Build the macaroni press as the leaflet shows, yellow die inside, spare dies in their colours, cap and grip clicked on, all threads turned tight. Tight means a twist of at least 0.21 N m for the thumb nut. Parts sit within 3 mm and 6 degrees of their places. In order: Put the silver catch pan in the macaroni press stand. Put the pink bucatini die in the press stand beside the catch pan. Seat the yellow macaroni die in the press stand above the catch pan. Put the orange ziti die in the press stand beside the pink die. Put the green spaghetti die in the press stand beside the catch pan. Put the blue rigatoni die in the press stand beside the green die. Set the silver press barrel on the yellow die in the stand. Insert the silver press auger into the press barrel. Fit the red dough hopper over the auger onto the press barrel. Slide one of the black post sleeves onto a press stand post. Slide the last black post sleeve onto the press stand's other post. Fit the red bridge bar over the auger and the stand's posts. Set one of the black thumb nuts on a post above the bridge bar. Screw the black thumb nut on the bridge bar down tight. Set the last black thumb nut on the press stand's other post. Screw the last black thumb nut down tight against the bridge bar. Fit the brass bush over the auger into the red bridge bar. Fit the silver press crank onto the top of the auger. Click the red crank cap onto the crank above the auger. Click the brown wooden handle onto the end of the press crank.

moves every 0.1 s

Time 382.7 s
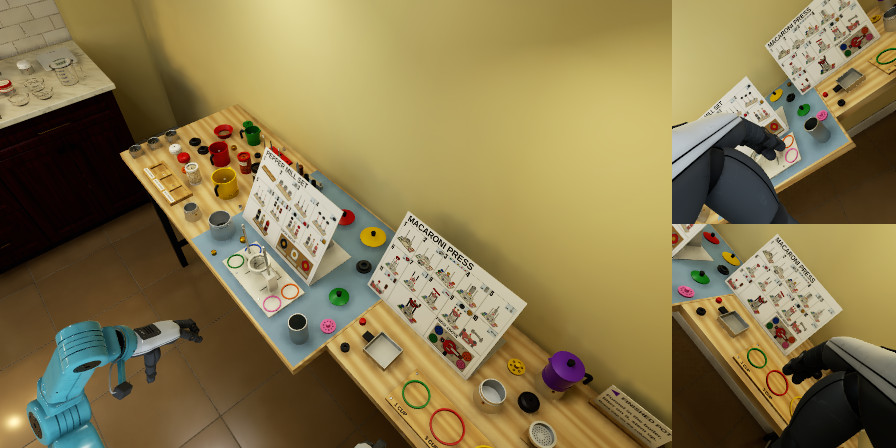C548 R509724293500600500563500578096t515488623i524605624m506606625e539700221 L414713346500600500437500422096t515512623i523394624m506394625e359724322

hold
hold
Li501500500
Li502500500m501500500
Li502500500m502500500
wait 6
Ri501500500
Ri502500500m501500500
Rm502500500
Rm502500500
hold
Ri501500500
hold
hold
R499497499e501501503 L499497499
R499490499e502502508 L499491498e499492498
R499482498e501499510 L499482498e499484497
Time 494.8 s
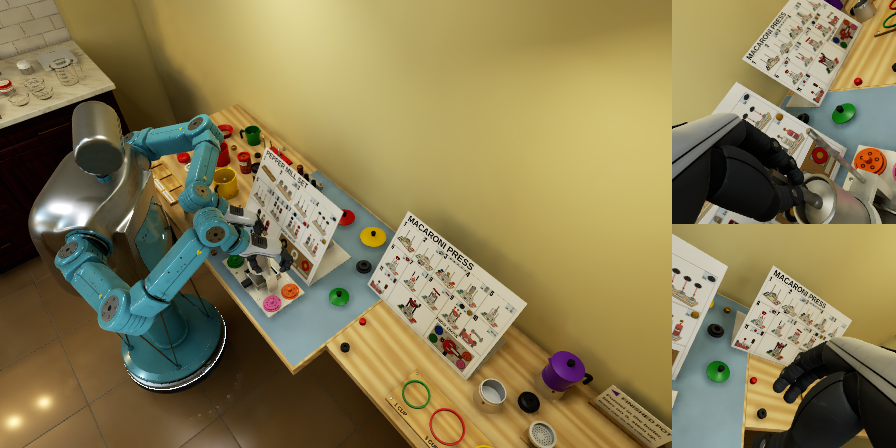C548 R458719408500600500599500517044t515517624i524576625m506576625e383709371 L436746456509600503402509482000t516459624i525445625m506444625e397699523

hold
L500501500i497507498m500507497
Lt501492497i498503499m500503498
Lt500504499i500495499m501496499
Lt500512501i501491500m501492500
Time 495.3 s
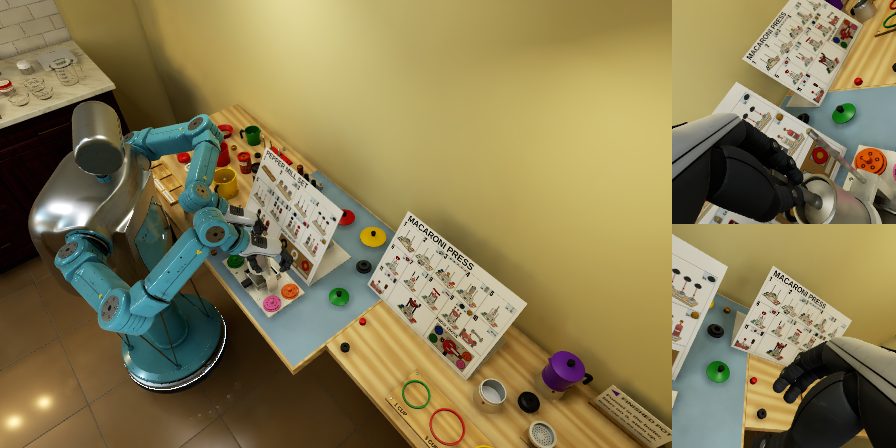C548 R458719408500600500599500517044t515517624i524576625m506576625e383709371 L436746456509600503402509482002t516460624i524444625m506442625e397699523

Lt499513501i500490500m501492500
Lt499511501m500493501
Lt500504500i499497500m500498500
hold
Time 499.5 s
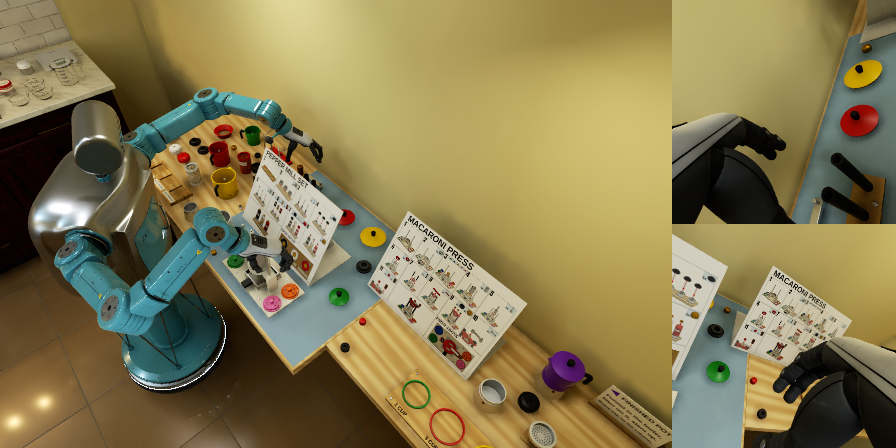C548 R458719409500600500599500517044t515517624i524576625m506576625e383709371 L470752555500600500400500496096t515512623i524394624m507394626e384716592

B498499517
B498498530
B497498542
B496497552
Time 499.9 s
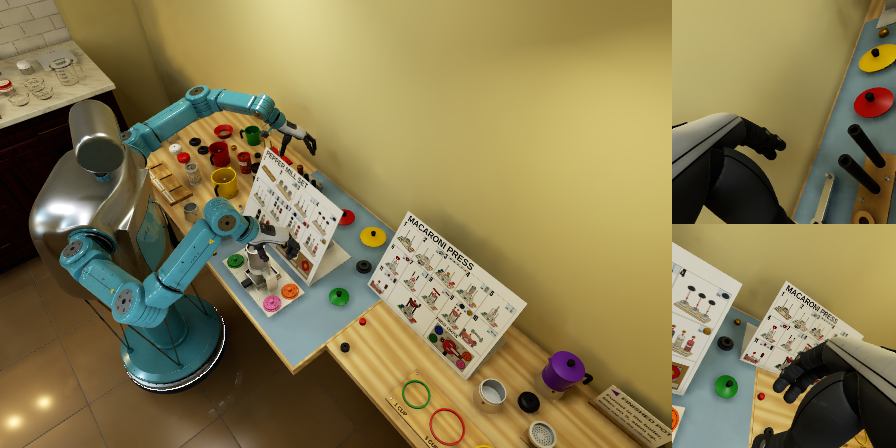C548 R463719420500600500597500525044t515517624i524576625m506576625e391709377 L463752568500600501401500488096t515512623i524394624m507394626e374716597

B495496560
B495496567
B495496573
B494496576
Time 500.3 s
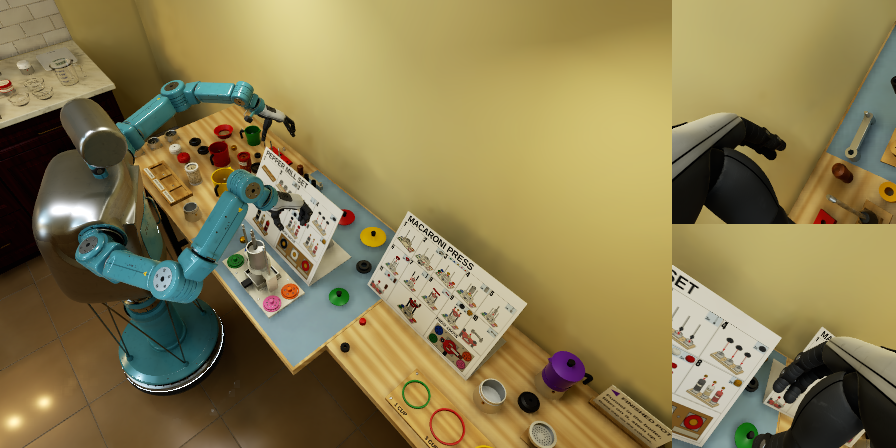C548 R470719451500600500590500544044t515517624i524576625m506576625e408709394 L440752595500600501405500468096t515512623i524394624m507394626e347716606

B494496576
B494495575
B495495571
B495496566
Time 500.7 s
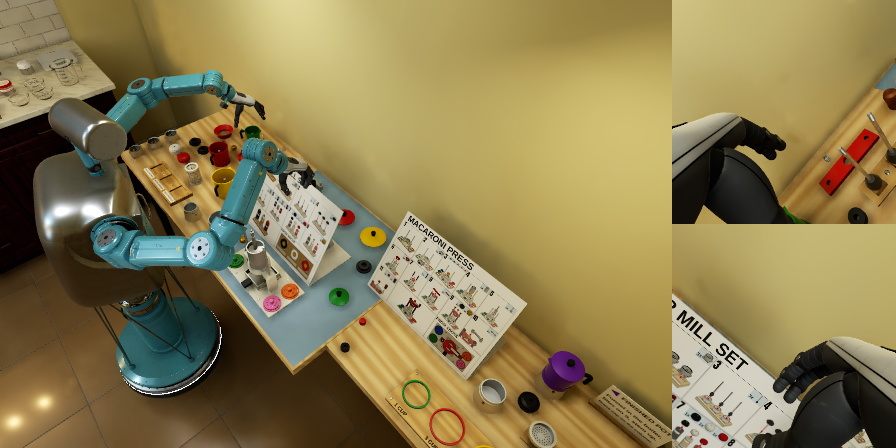C548 R470719486500600500578500563044t515517624i524576625m506576625e423709416 L408752620500600500415500447096t515512623i524394624m507394626e315716610

B496497559
B496497550
B497498539
B498499527
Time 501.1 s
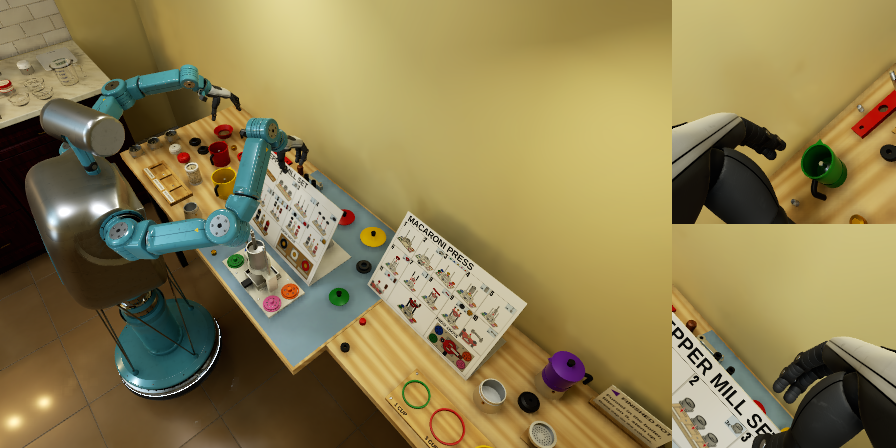C548 R465719510500600500567500574044t515517624i524576625m506576625e430709434 L383752633500600500424500435096t515512623i524394624m507394626e293716608

B499499515
L500500500
hold
hold
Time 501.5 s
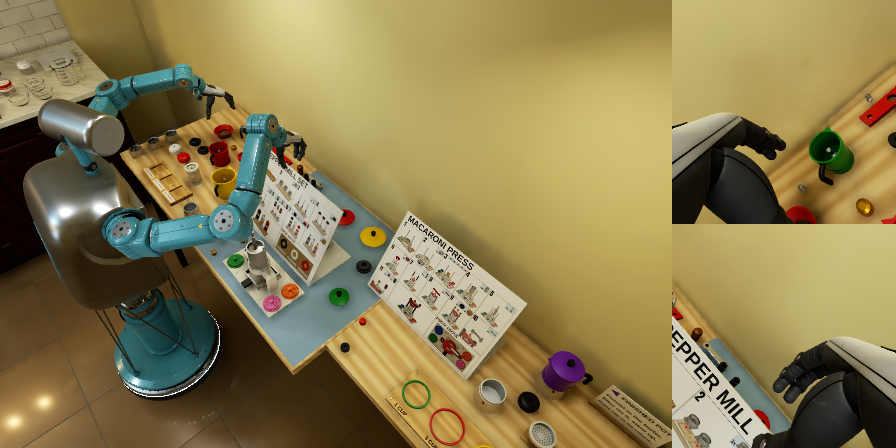C548 R464719514500600500565500576044t515517624i524576625m506576625e431709437 L379752634500600501426500433096t515512623i524394624m507394626e290716607

L500500500499500500500
hold
L500500500
hold
hold
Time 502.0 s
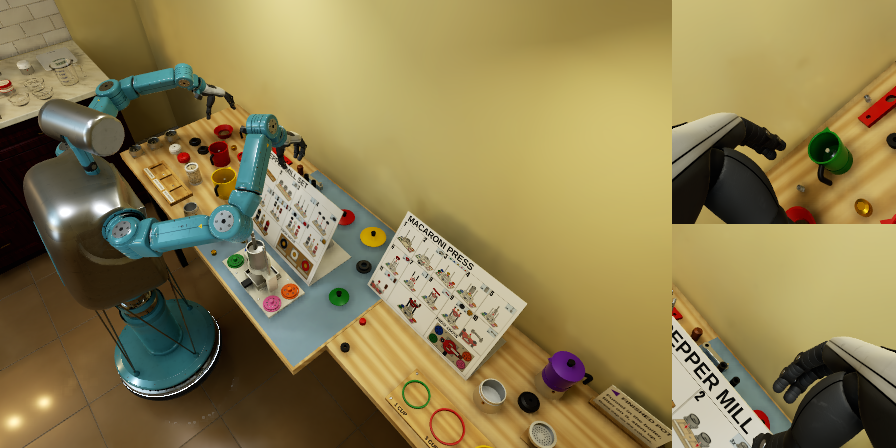C548 R464719514500600500565500576044t515517624i524576625m506576625e431709437 L379752634500600500426500433096t515512623i524394624m507394626e290716607

L497506505
L494514512
L490524521500501500500
L487531528
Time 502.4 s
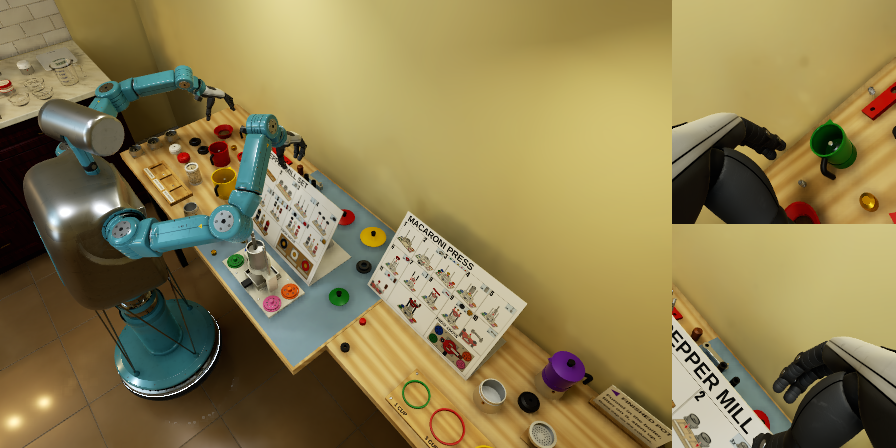C548 R464719514500600500565500576044t515517624i524576625m506576625e431709437 L377757639500600500425500433096t515512623i524394624m507394626e288719608

L485536532500501500500
L484538533
L484537532500501500500
L485535530
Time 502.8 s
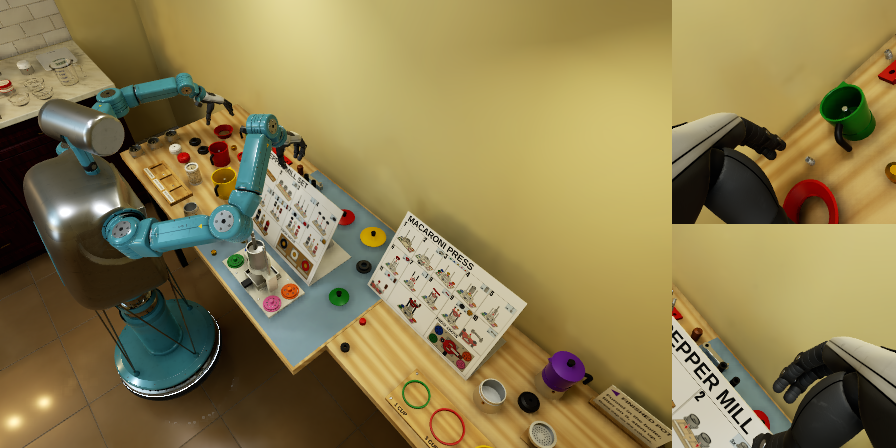C548 R464719514500600500565500576044t515517624i524576625m506576625e431709437 L371773652500600499425499434096t515512623i524394624m507394626e286726608

L488527524501501500500
L492519516
L496509508
hold
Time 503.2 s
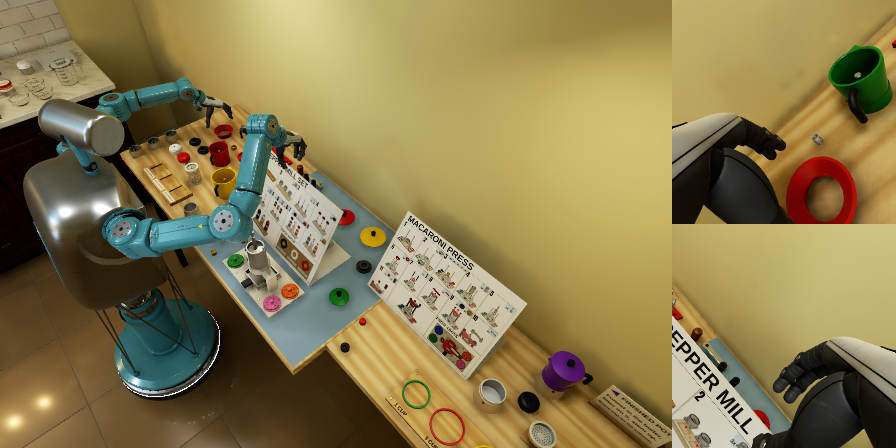C548 R464719514500600500565500576044t515517624i524576625m506576625e431709437 L367781660500600500424500435096t515512623i524394624m507394626e286730608

hold
hold
hold
L502506500e502499500
L504512500e504501499
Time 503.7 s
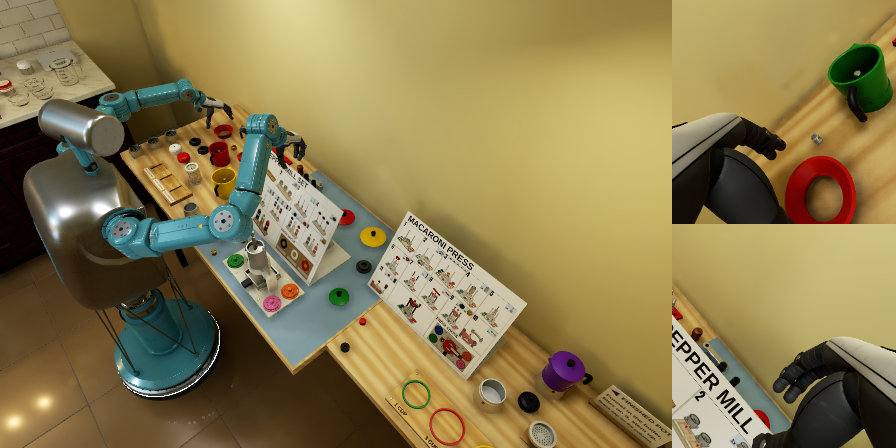C548 R464719514500600500565500576044t515517624i524576625m506576625e431709437 L367783660500600500424500435096t515512623i524394624m507394626e286730608

L505519499
L505522499t500492502i500503501m500503500
L504521499499501499500t500490502i500505501m500505500
L502515500t500491501
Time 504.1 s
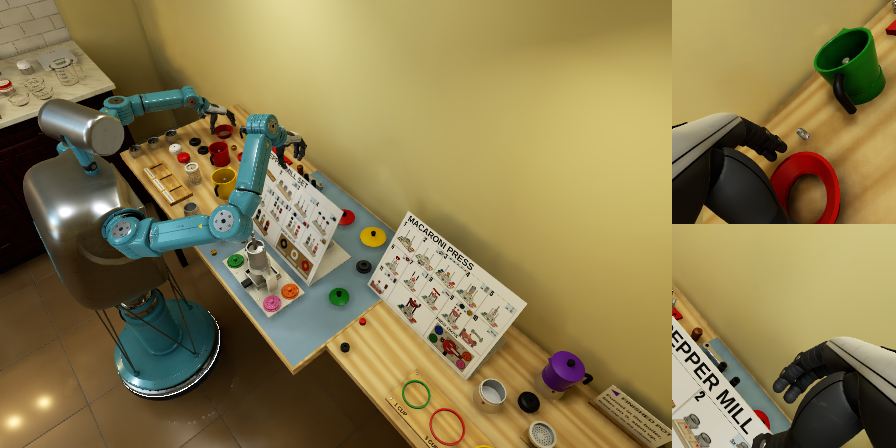C548 R464719514500600500565500576044t515517624i524576625m506576625e431709437 L369791659500600499424500436092t515505625i524398625m507397626e289733608

L500509500500500500500t500495500i500505500m500504500
L500503500t500502500i500505500m500504500
Lt500503500i500505500m500504500
Li500499500m500504500
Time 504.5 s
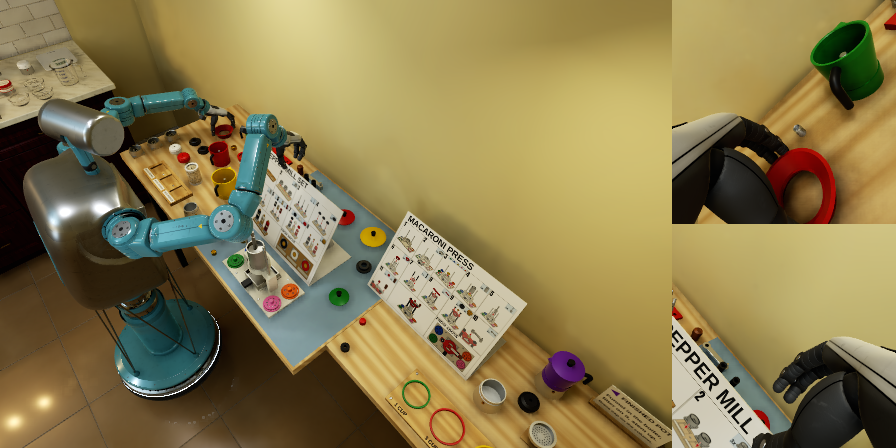C548 R464719514500600500565500576044t515517624i524576625m506576625e431709437 L369792659500600500424500435088t515506624i524404625m506402625e289734608

Lm500505500
Lm500505500
Lt500499500i500501500m500499500
Lt500494501i500504501m500501500
Lt500489502i499506501m500502500
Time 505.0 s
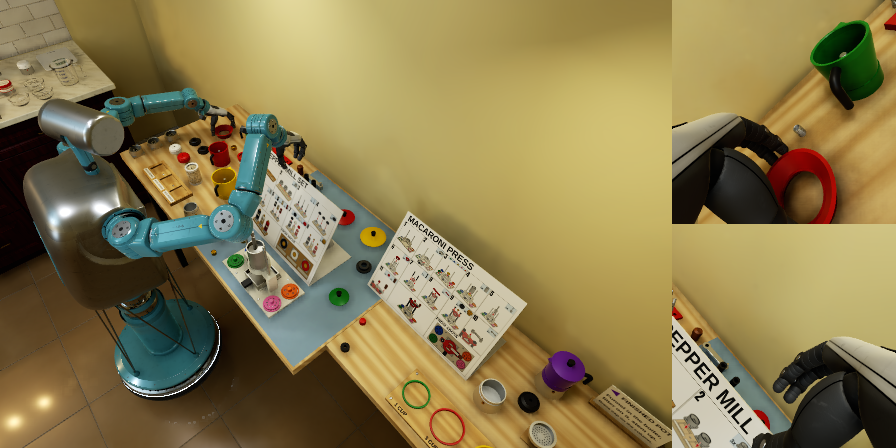C548 R464719514500600500565500576044t515517624i524576625m506576625e431709437 L369792659500600500424500435088t515505624i524402625m506403625e289734608

L500495500t500488502i499505501m500505500
L500486499m500506500
L501475494t500491501i500504501
L503466486500498500500
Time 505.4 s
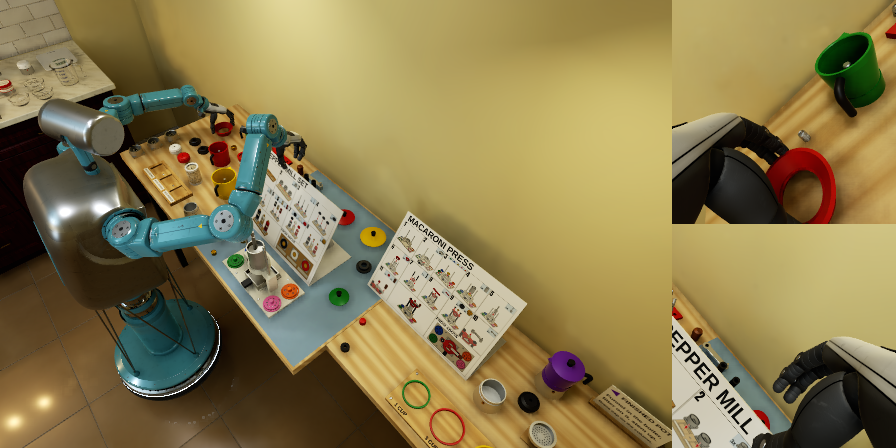C548 R464719514500600500565500576044t515517624i524576625m506576625e431709437 L369787658500600500424500435084t515503625i524403626m506404625e288732608

L505461476500497500500
L507461466500496500500m500506500e490480501
L508464459500496500500e491481500
L509469454500496500500e497484500
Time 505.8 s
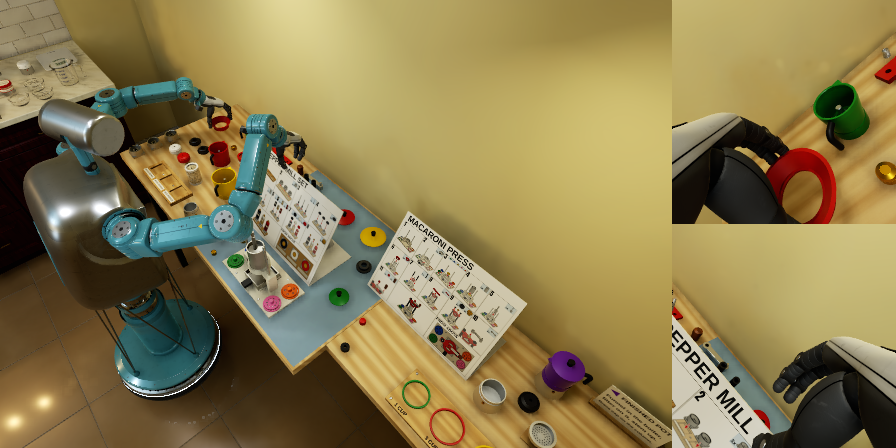C548 R464719514500600500565500576044t515517624i524576625m506576625e431709437 L372771645501600500427501432084t515503625i524404626m506404625e284725608

L509472452499495500500e500485499
L510475450499495501500
L511477449500495500500
L511479448500495500500
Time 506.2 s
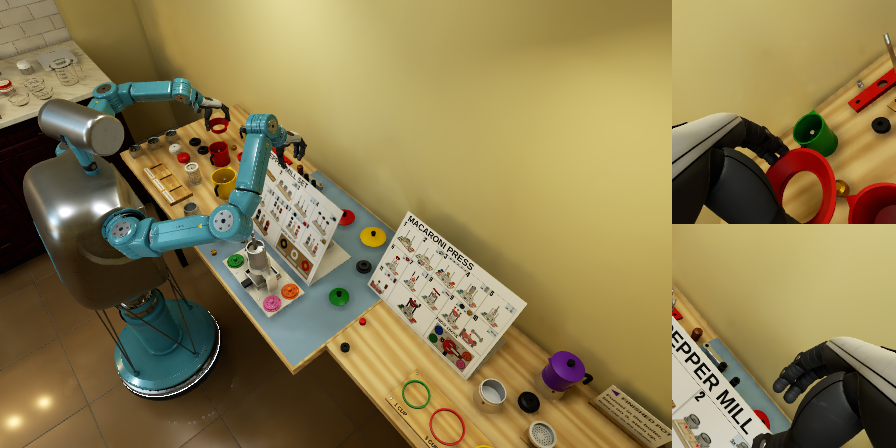C548 R464719514500600500565500576044t515517624i524576625m506576625e431709437 L376761625501600500432501426084t515503625i524404626m506404625e286719608

L510480448499494500500
L511482448499494501500
L511483447499495501500e527483493
L511484447499495500500
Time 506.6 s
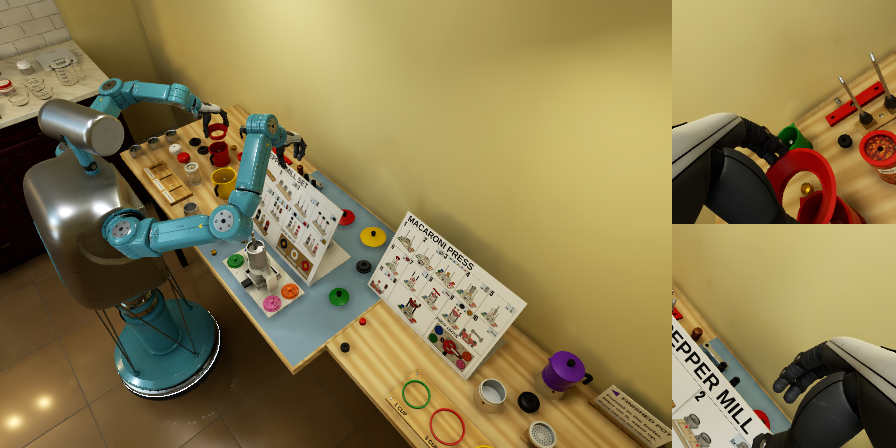C548 R464719514500600500565500576044t515517624i524576625m506576625e431709437 L380753603500600500438500421084t515503625i524404626m506404625e295714606

L511485447500494500500
L511486446500494500500
L511486447500495500500
Re501500500 L510488449499495500500e535481479
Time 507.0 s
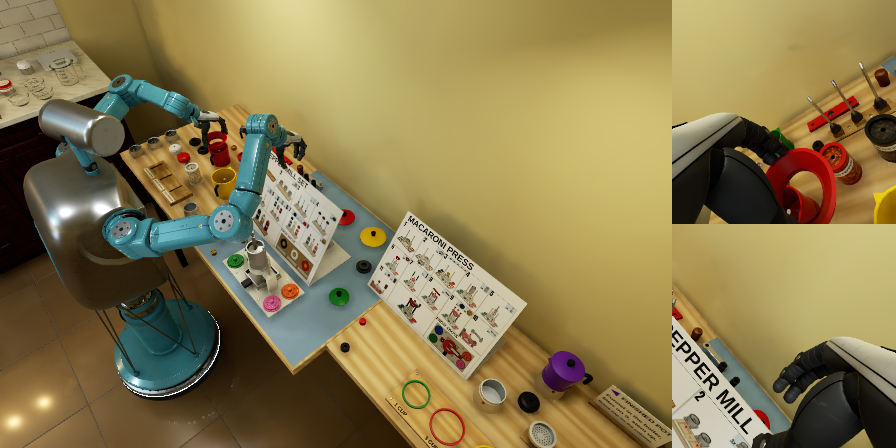C548 R464719514500600500565500576044t515517624i524576625m506576625e431709437 L384747580501600500445501416084t515503625i524404626m506404625e310708600

L509490456499496500500e528475477
L507493467500497501500e521479480
L504496481500498500500e512489488
L502499492
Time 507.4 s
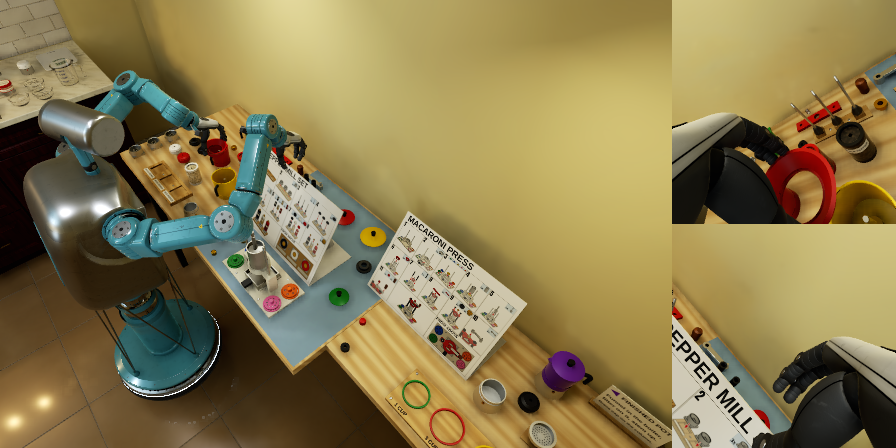C548 R464719514500600500565500576044t515517624i524576625m506576625e431709437 L387744566500600500450500414084t515503625i524404626m506404625e319700592

hold
Lt499491501i500504500
hold
B500500499
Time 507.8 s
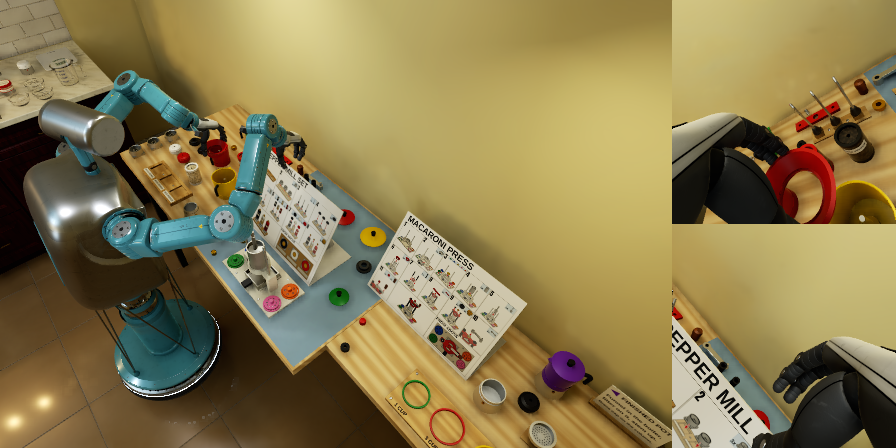C548 R464719514500600500565500576044t515517624i524576625m506576625e431709437 L387744565501600500450500414084t515503625i524404626m506404625e319700592

B501499494
B503496483
B505493470
B507491458
